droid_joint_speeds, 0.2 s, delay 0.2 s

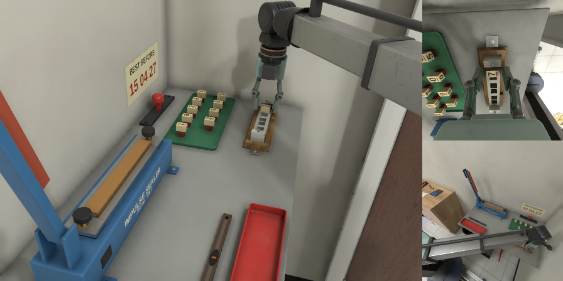R joints -38 88 204 204 0 -88 38, 733 535 893, 0 0 -100, 1 -100 0, 40. Torso joints 662. Base. Camera -166 467 1345, 82 19 -54, 26 -97 4

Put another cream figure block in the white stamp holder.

[-0.02, 0.11, 0.000, 0.000, 0.00, -0.11, 0.02, 0.58, 0.000, 0.000, 0.000, 0.00]
